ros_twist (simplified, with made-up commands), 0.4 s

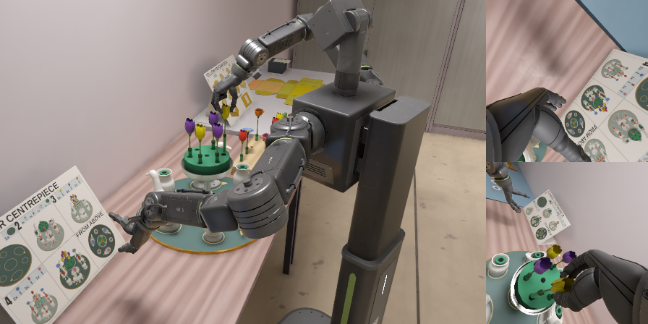R 434 59 349, -1 -3 -100, 61 79 -3, 21, tips 13 21 104, 20 54 105, 5 55 105, -8 35 49, -18 34 45. L 359 543 165, 96 17 -22, 21 3 98, 81, tips 13 12 103, 17 -91 104, 4 -92 105, -11 -92 102, -23 -90 84. Base. Camera -456 1015 864, 57 -67 -48, -75 -66 3

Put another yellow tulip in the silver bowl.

right_twist: {linear: {x: 0.000, y: -0.001, z: -0.028}, angular: {x: 0.00, y: 0.00, z: 0.00}}
right_gripper: {position: 0.006}
right_thumb: {thumb_x: 0.000, thumb_y: 0.000, thumb_z: 0.000}
right_index: {index_x: 0.000, index_y: 0.000, index_z: 0.000}
right_middle: {middle_x: 0.000, middle_y: 0.000, middle_z: 0.000}
right_ring: {ring_x: 0.000, ring_y: 0.000, ring_z: 0.000}
right_little: {little_x: 0.000, little_y: 0.000, little_z: 0.000}
left_twist: {linear: {x: 0.000, y: 0.000, z: 0.000}, angular: {x: 0.00, y: 0.00, z: 0.00}}
left_gripper: {position: 0.081}
left_thumb: {thumb_x: 0.000, thumb_y: 0.000, thumb_z: 0.000}
left_index: {index_x: 0.000, index_y: 0.000, index_z: 0.000}
left_middle: {middle_x: 0.000, middle_y: 0.000, middle_z: 0.000}
left_ring: {ring_x: 0.000, ring_y: 0.000, ring_z: 0.000}
left_little: {little_x: 0.000, little_y: 0.000, little_z: 0.000}
cmd_vel: {linear: {x: 0.000, y: 0.000}, angular: {z: 0.000}}
